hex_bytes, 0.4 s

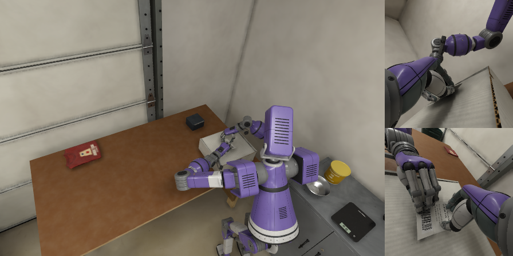R 360 1255 1149, -1 99 -10, -99 0 14, 35, tips 15 22 124, 21 72 125, 4 72 125, -12 72 122. L 369 1250 1076, 55 59 59, -41 80 -43, 0, tips 15 -39 124, 21 -53 125, 5 -54 124, -13 -52 121. Base. Camera 1390, 5 70 71, 100 -8 0

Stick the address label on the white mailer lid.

7FB800855800800800A1D800800800800800800800800800800800800800800800800800800EFA8038318008017D97FF8007F27FF8007DC800800800800
